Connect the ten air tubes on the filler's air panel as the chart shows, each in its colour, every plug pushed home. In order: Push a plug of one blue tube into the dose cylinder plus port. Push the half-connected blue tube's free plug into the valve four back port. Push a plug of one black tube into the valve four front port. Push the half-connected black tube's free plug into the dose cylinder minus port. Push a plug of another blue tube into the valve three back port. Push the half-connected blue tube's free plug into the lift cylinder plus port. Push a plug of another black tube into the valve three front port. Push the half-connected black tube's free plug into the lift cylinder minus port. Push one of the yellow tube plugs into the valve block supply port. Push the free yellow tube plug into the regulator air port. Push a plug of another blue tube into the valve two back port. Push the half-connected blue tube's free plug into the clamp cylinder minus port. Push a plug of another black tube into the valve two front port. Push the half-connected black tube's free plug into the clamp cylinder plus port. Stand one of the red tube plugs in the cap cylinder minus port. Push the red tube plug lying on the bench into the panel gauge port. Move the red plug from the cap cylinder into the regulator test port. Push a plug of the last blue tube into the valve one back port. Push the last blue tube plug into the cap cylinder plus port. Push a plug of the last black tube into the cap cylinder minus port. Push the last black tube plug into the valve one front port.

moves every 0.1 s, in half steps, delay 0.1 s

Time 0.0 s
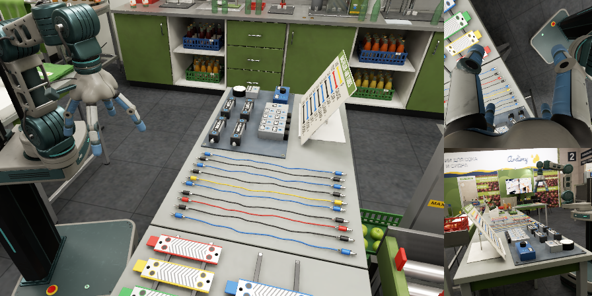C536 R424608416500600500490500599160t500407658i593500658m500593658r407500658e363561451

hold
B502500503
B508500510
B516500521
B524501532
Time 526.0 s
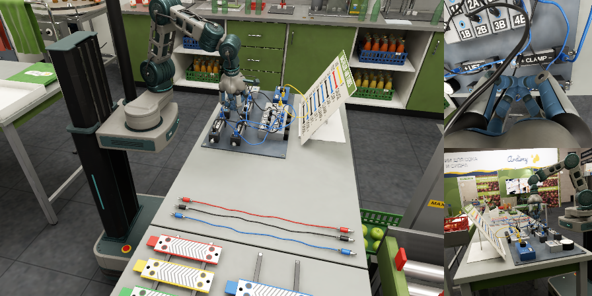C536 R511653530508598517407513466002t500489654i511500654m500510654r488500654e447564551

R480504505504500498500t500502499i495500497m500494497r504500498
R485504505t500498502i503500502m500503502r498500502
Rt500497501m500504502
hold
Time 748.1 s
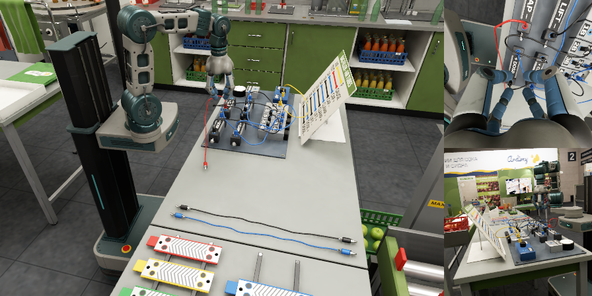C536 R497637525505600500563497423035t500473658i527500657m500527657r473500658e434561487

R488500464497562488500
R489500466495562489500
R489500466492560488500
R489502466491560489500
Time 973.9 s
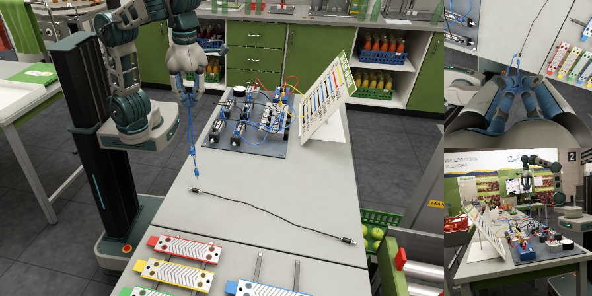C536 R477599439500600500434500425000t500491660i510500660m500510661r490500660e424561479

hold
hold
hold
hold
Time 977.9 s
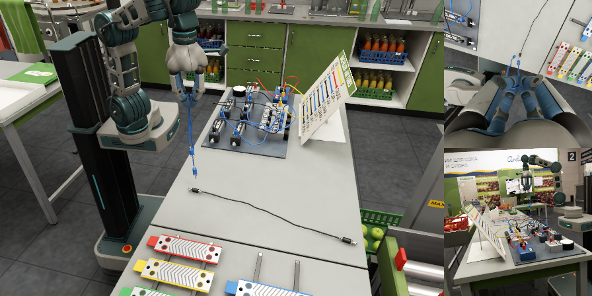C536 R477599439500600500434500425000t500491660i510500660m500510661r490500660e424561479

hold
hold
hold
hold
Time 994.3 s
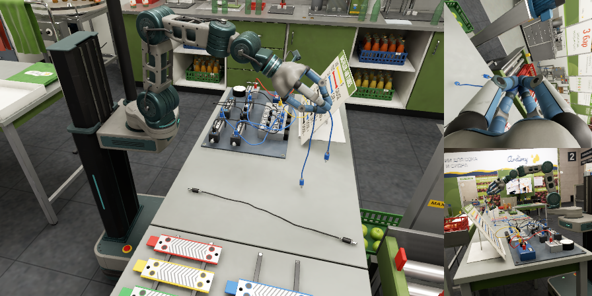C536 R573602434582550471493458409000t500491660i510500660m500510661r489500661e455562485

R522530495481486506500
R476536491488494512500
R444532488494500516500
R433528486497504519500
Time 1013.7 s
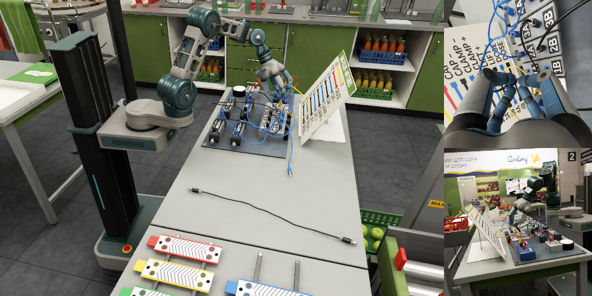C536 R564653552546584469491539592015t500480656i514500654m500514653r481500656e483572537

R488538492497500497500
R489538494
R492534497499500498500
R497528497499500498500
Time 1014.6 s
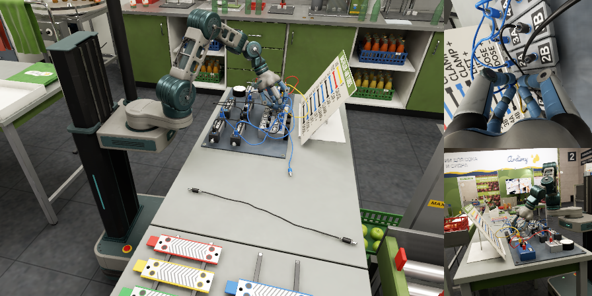C536 R562663550548582468492541591015t500480656i514500654m500514654r481500656e484574538

R513500510
R516502512
R519500513
R517500514
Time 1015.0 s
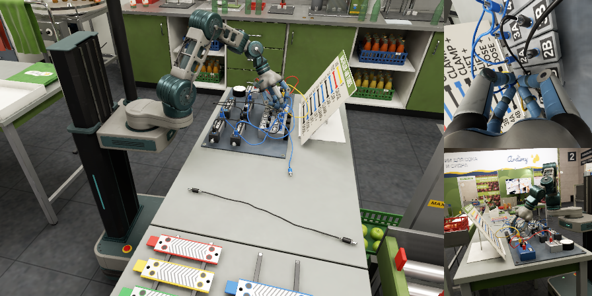C536 R565663553547582468492541591015t500480656i514500654m500514654r481500656e486576540

R517500514
R511498510i499500499m500499500r507500497
Rt500506498i497500499m500499500r509500497
R500498500t500507497i495500497m500498499r511500495
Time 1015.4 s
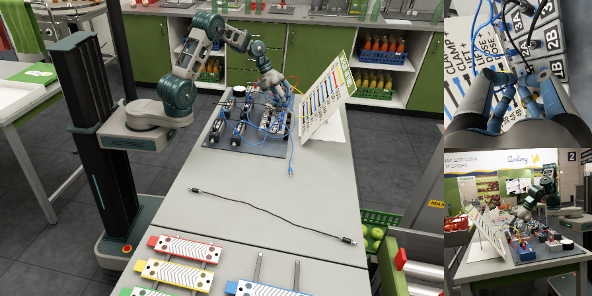C536 R567663554547582468491541591012t500480656i514500654m500511652r481500656e487577542

R492498492t500509496i493500497m500497498r512500494
R488498488t500510495i492500496m500495497r514500493
R487498490t500509496i495500497m500497498r512500494
R491498495t500505499i501500501m500503502r506500498
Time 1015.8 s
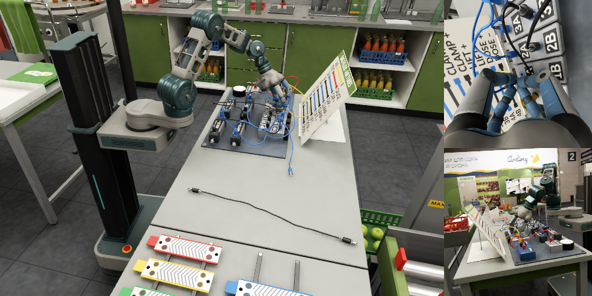C536 R566663553548582468492541591010t500481656i511500653m500510652r482500655e486576540

R497500497t500504499i502500501r505500498
Rm500503502
Rt500505498m500501501r507500497
Ri499500500m500499500
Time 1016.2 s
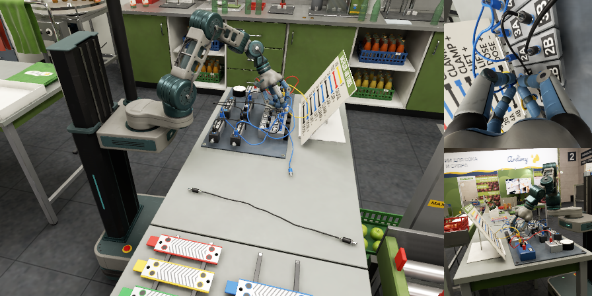C536 R565663553548582468492541591013t500480657i513500654m500513653r482500656e485575540

R500502500t500506498i498500500r508500497
hold
R500504500i498500499
R500508500t500507497i498500499m500498499
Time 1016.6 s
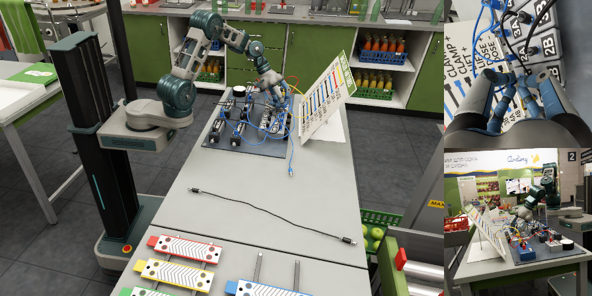C536 R565663553548582468492541591013t500480657i512500654m500512654r482500656e486576540

R500510500
R500508500
hold
Rt500508496i496500498m500496498r511500495
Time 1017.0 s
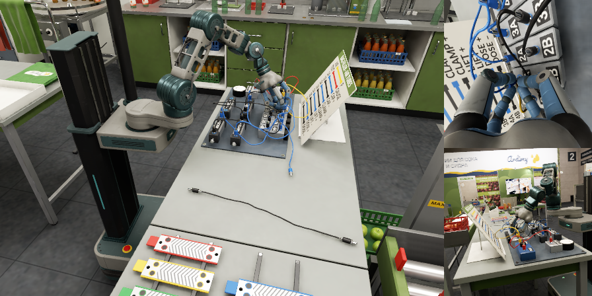C536 R565665553548582468492541591012t500481657i512500654m500512653r482500657e486576540

Rt500509496i494500497m500494498r513500494
Rt500511495i492500496m500493496r515500492
Rt500514493i488500493m500488493r520500489
R500506500t500521488i479500486m500479486r530500481
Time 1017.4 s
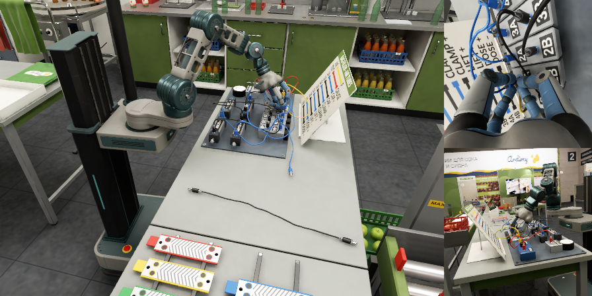C536 R565665553548582468492541591010t500481657i511500653m500510653r482500656e486576540

R500508500t500522487i477500484m500478484r531500479
R500510500r531500479
R501512497502500504500
R501512497508500514500
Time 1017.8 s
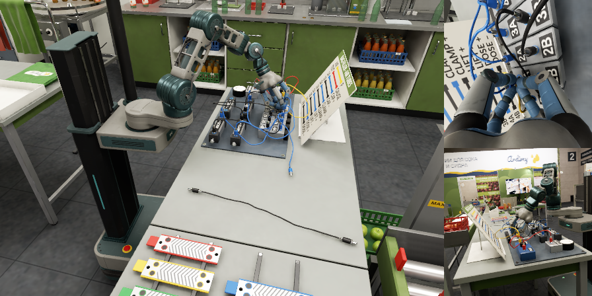C536 R565665553548581468492541591007t500482656i509500653m500508652r484500655e486576540

R505508496515500524500m500479485r530500480
R504506494517500528500t500515492i486500491m500487491r522500487
R504506494519498529500t500504498i501500500m500501501r507500497
R502506495519498529500t500497501i512500504m500512505r496500501
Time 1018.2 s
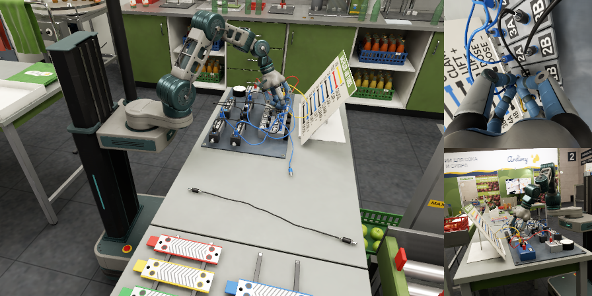C536 R565665553536590476488530594008t500482656i509500653m500509652r484500655e489575535

R504502494518500527500t500500502i506500505m500507505r494500503
R501494497512500517500t500502499i494500498m500495498r505500498
Rt500502501i500500502m500500502r500500502
Rt500506498i491500496m500491496r510500496
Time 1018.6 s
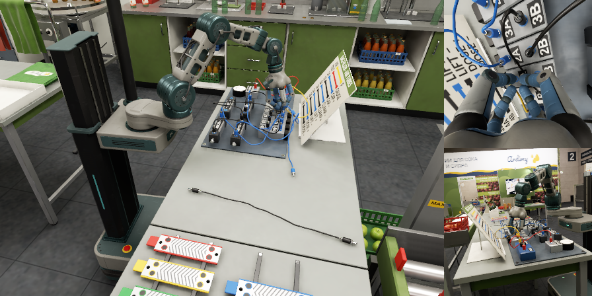C536 R565665552522596485483519597009t500485655i513500655m500513655r485500655e492576531

Rt500498502i504500502m500504502r497500502
Rt500504498i492500496m500492496r507500497
Rt500497502i504500502m500504502r496500503
R502504499i504500502
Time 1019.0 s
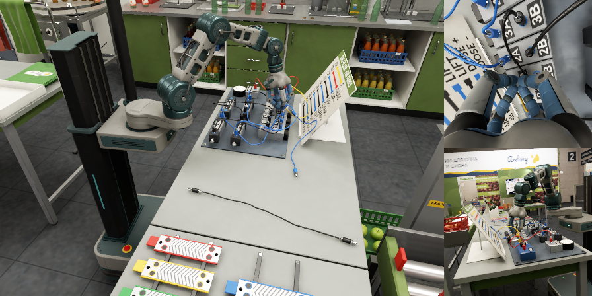C536 R565665552521597485483519597006t500487656i511500655m500512655r488500655e492576531

R502510499
R502512499r498500501
R499512498
R499510498
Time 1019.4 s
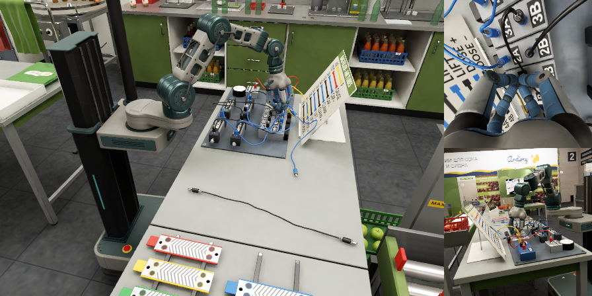C536 R565667552522597485483518597013t500484658i516500657m500515657r484500657e493577531

R499510498
R500514500m500501501
R502516499m500502501
Ri503500502
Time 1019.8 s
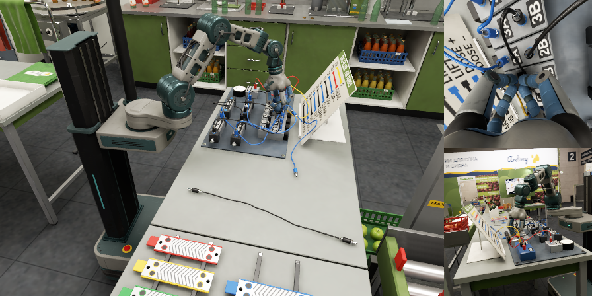C536 R565667552522597486483518597011t500484658i514500656m500514656r484500657e493577531

R501514497m500504502r499500500
Ri504500503
Ri505500503m500505503
Rm500506503
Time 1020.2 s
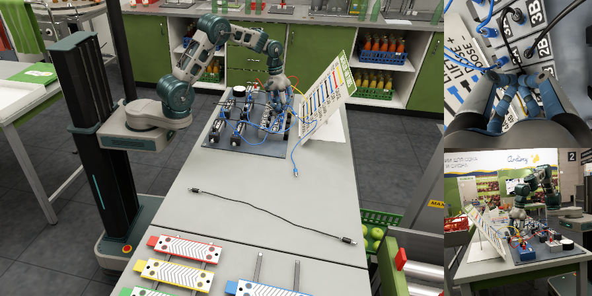C536 R565667552522597486483518597011t500484658i513500656m500514656r484500657e493577531

R501506497i506500503
R501498497t500496500i510500504m500510503r496500500
R501484497i511500503m500511503r495500500
R500470500t500495500i513500503m500513503r494500500
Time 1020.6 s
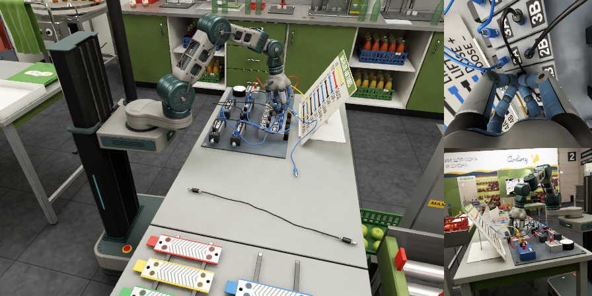C536 R565667552521597485483518597017t500482658i517500658m500518658r482500657e492576531

R500454500t500494500i509500500m500507500r494500500
R500448500t500495500i503500499m500502499r495500500
R500448500t500495500i501500498m500501498r495500500
R500454500
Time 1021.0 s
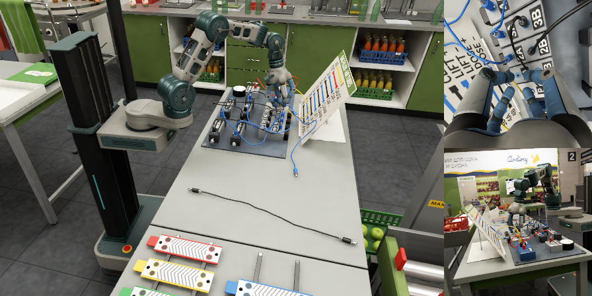C536 R565657552522597486483518597032t500476658i527500659m500526659r476500657e490574531

R500466500t500498500
R500478500
R502490499
R500496500
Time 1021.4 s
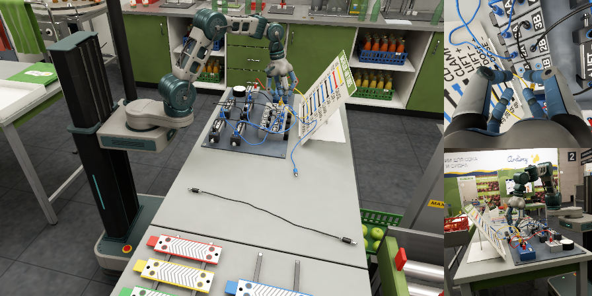C536 R565650552522597485483518597035t500473658i527500658m500527658r473500657e489573531

hold
hold
R497490497504504505500t500497500i502500500m500502500r497500500
R491478491507510510500
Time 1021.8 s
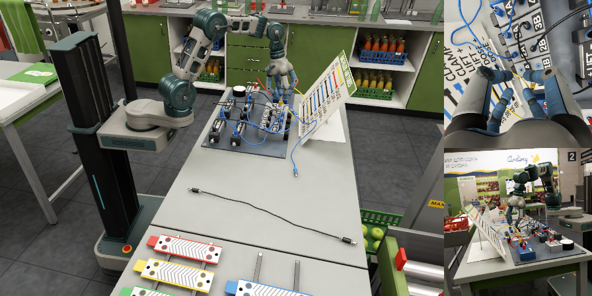C536 R565650552521597486483518597035t500473658i527500658m500527658r473500657e489573531

R486464478511518515500i502500500m500502500
R483458471514524518500
R481456456514530516500
R481458443512534512500e497500453
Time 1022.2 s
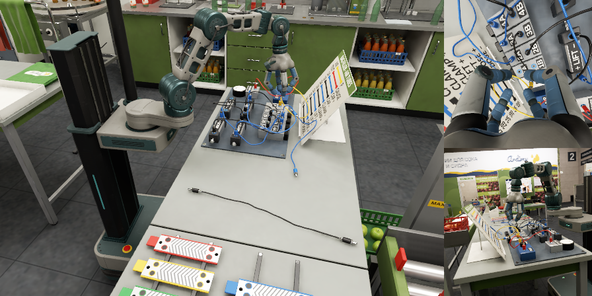C536 R562642547509599492496509600040t500470658i529500658m500529658r470500657e490572526

R481462432509536509500e490498448
R480466421507538506500e484492448
R481470417503538503500e477490449
R479478413503538501500e478492451
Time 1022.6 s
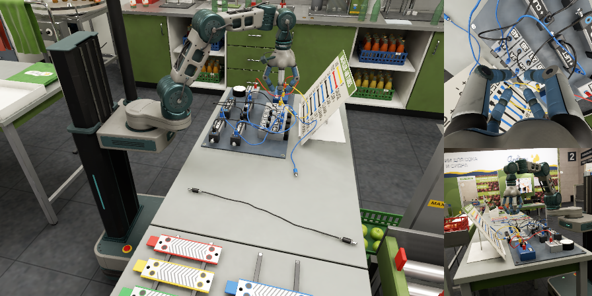C536 R557634532502600496523503597040t500470658i529500658m500529658r470500657e486570515

R481486417503538501500e480490454
R482496420501538502500e482496460
R488500424501538502500
R493504424500538500500
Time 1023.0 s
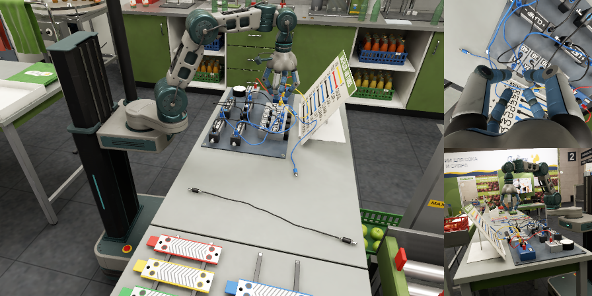C536 R554632514501600497550502587040t500470658i529500658m500529658r470500657e482569505

R498506426500538500500
R500508430498538501500
R500508432498538501500
R501510434500538500500
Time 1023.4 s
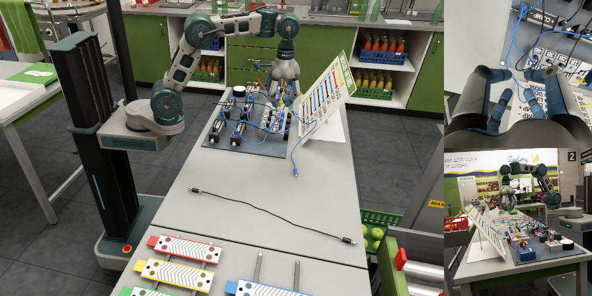C536 R554633499499600497572503569040t500470658i529500658m500529658r470500657e483570499

R500510436500538500500
R499510439500538500500
R498512446500538500500
R498512446500538500500
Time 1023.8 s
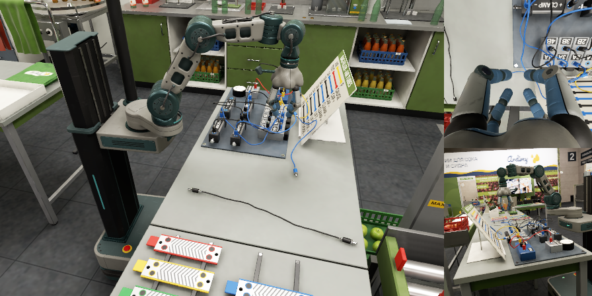C536 R554635486498600497589503546040t500470658i529500658m500529658r470500657e484572493

R497512449501538497500
R499514452501538497500e496518460
R498514455502536499500e496520462
R497516460502534499500e498516466
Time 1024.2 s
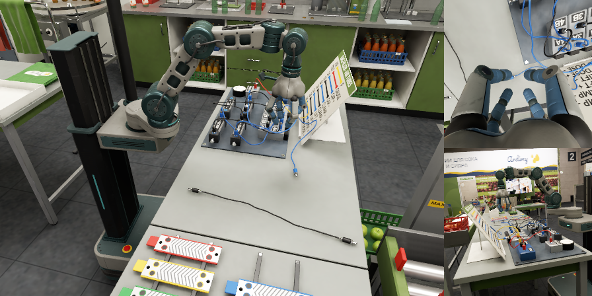C536 R553638475498600498598502519040t500470658i529500658m500529658r470500657e484575486

R500514465501532497500e496512471
R498510470501526497500e496510476
R498508477502520499500
R499506483500514500500
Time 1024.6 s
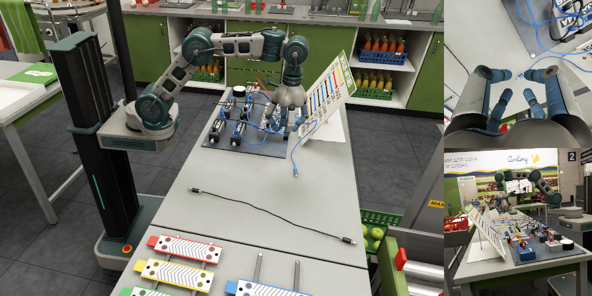C536 R553641468499600499600501497040t500470658i529500658m500529658r470500657e483577481

R499504492500508500500
hold
hold
hold
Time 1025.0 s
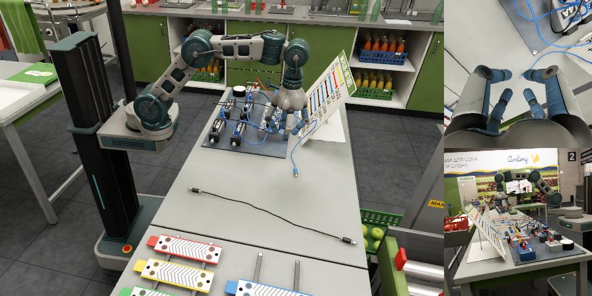C536 R553642466499600500600501492040t500470658i529500658m500529658r470500657e483578480

R506508495500508500500
R510516489500518500500
R514524483500526500500
R517530479499532498500
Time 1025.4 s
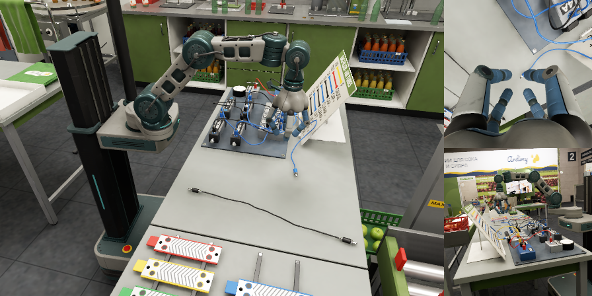C536 R554644464498600500598502483040t500470658i529500658m500529658r470500657e485579479

R518532477501534497500
R518534477502534499500
R518532477500534500500
R519532478499534498500
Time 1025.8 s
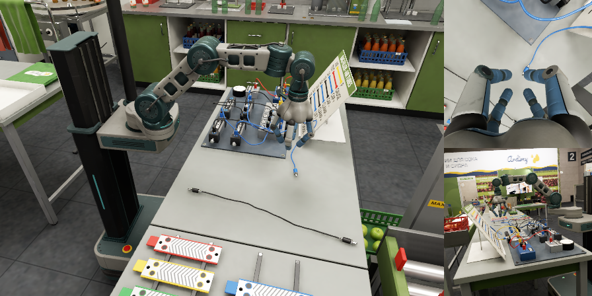C536 R558651460499600501591501459040t500470658i529500658m500529658r470500657e490583477

R517532479499536498500
R516532477499534498500
R517530479499530498500
R514526483500528500500
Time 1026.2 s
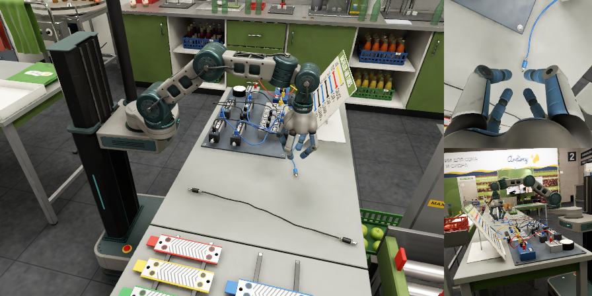C536 R562658455499600500578501437040t500470658i529500658m500529658r470500657e494587475

R511520484499522498500
R509516490499516498500
hold
R502502499500502500500
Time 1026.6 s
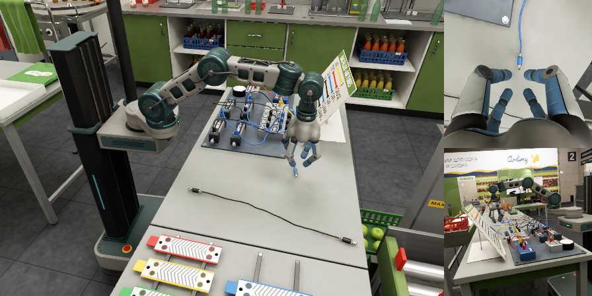C536 R564662452500600500567500426040t500470658i529500658m500529658r470500657e496590474

hold
hold
R503516512500502500500
R504536524
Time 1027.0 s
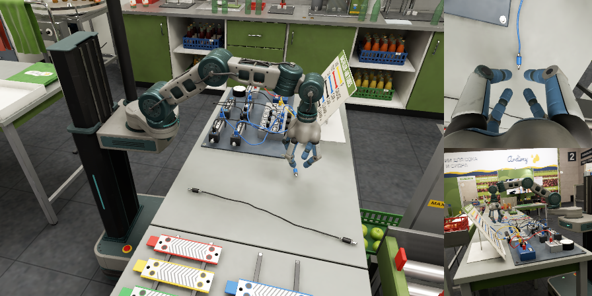C536 R565663453500600500566500425040t500470658i529500658m500529658r470500657e496590474

R507550530500502500500
R506554528500504500500e507516506
R504556520
R502554510500502500500
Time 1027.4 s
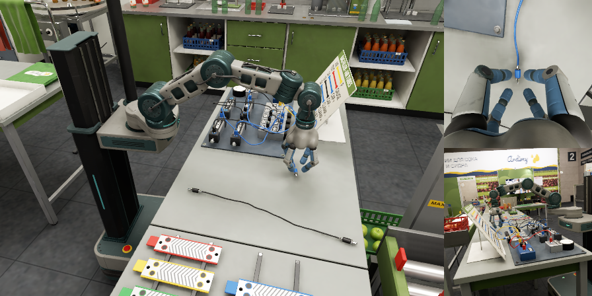C536 R566675459500600500565500424040t500470658i529500658m500529658r470500657e498593476

R500544504
R501532502t500501500i499500500m500499500r501500500
R500518500t500505499i493500498m500493498r507500498
R500520500t500511496i484500494m500484494r516500494
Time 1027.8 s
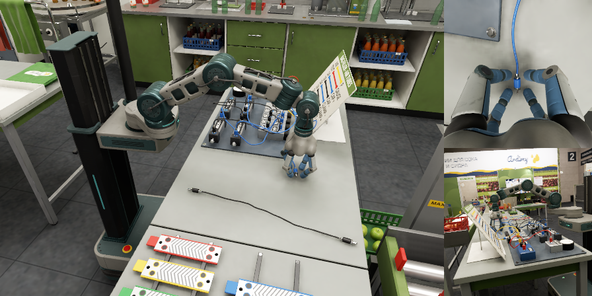C536 R566680459500600500564500424039t500471657i528500657m500528657r471500657e499595476

R500520500500500500500t500516493i477500489m500477489r523500489
Rt500514494i480500490m500480490r520500490
Ri486500493
Ri488500494r515500493
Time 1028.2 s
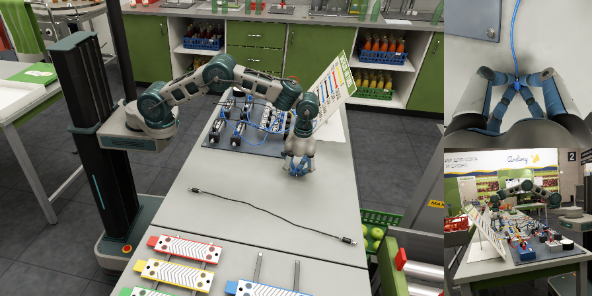C536 R566681460500600500564500424020t500479654i517500653m500518653r481500653e499595476

Rm500486493
hold
R500510496
R497498488499504492500
R493482475498508486500
R488460459497510479500
R487446451497512473500
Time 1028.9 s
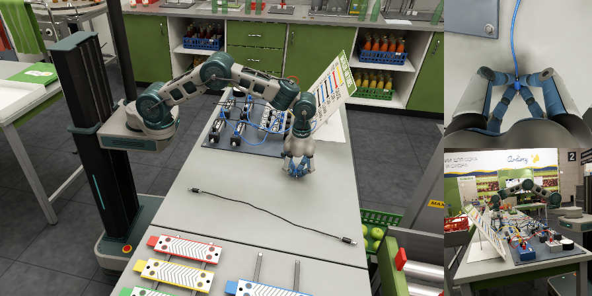C536 R565679456507600499561495421020t500479654i516500653m500518654r481500654e493590473

R483446442495514474500r515500492
R482452436497514477500
R483458433496514482500
R483462431497514484500e454486475
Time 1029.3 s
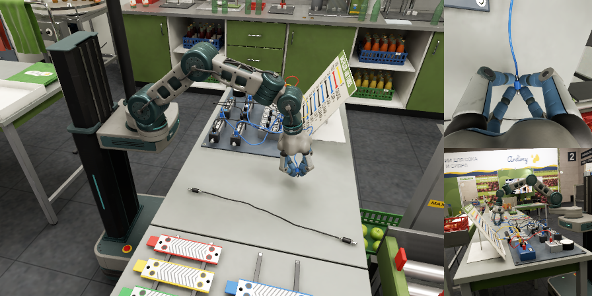C536 R563668443524597495551483416020t500479654i516500653m500518654r481500654e481582468

R482462429495514485500e455490476
R482462429495512483500
R483460433495512483500
R482456434495512483500
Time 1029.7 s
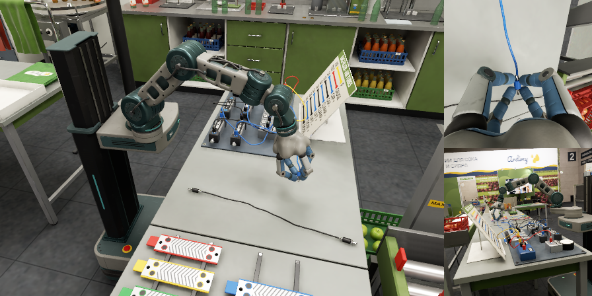C536 R559658426536592488538473412020t500479654i516500653m500518654r481500654e472580464

R481452436493510484500
R480450439492510482500m499485492
R481450443492510482500m499485493
R481446443492510482500m499485493
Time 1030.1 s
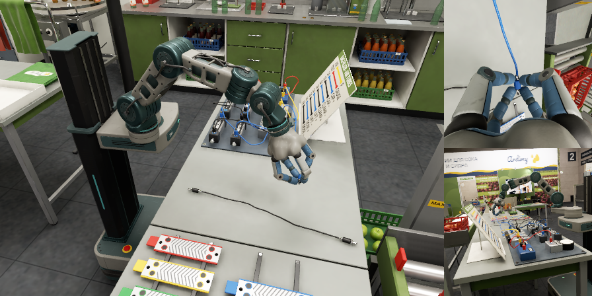C536 R556649414546587481529465411020t500479654i516500653m500518653r481500654e463576461

R482444445490508483500i489500495m499485493
R480444445490508483500m499485492
R481444447492508482500m499485492
R481444447493508484500m498485492
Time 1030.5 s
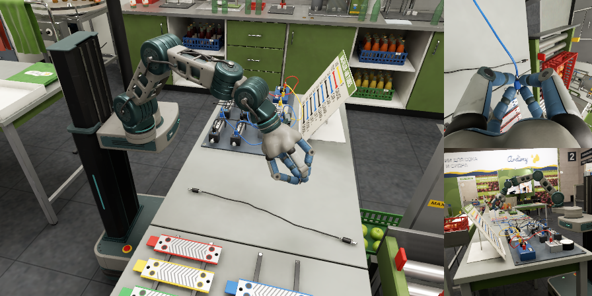C536 R552637402555579472518456412020t500479654i516500653m500518654r481500654e456574459

R482442449491508484500t500504499i496501498m498492496r509500496
R483440451491508484500m498492496
R480440450492508486500m498492496
R478440451492506488500m498491496e477502488
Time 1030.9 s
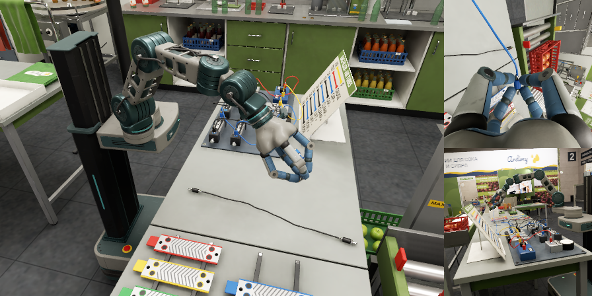C536 R548624391562570464507450414021t500479655i517500654m500519654r481500654e451572458

R477440453492506488500t500505498m498491496e477502488
R476438456492506488500m498491496e480500489
R478438460492504488500m498491496
R479444463493504490500m498491496
